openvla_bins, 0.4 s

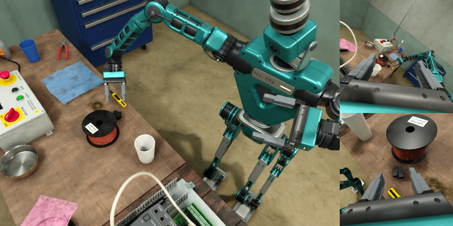R -245 -64 1198, 4 100 5, -100 4 -3, 61. L 232 10 660, -91 -27 31, 35 -90 25, 94. Camera 964, 0 -64 -77

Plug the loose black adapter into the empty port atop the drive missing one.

128 133 130 127 127 128 166 128 128 128 128 128 128 255
